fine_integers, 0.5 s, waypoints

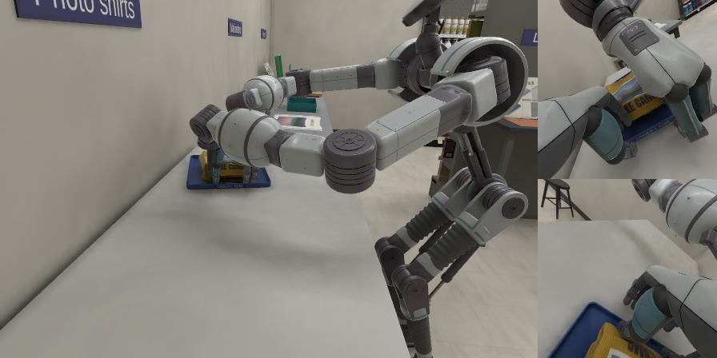R 703 -7 56, 2 -8 -100, -12 99 -9, 35, tips 21 30 153, 30 86 154, 6 86 154. L 818 3 57, 1 -9 -100, -12 99 -9, 35, tips 21 -30 153, 29 -86 154, 6 -85 154. Base. Camera 716 1185 494, -6 -93 -36, -100 6 3
70258,-703,5601,-1891,31157,-1334,3550,2141,3003,15314,2961,8599,15420,590,8587,15430,81782,278,5746,-1863,31303,-1357,3494,2144,-3028,15289,2945,-8576,15426,603,-8548,15446,0,0,0

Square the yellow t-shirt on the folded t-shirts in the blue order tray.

70299,-1269,5601,-1893,31163,-1345,3534,2148,2953,15295,2966,8558,15372,608,8581,15403,81843,-314,5686,-1865,31303,-1369,3512,2104,-2965,15303,2944,-8574,15426,502,-8539,15464,-2,-2,-2
